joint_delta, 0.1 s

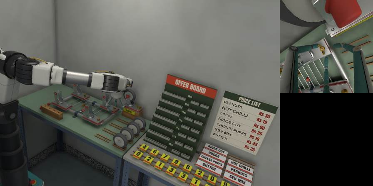R joints 83 54 -106 72 -83 51 -14, 651 -318 55, 25 15 -96, -83 -48 -29, 60, tips 0 -37 199, 31 18 199, -31 18 199. Torso joints 421. Base. Camera -636 -1120 981, 81 39 -45, 49 -86 13

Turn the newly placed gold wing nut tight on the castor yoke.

R502528493507511494475502t500497501i499500500m501500500 B500500500
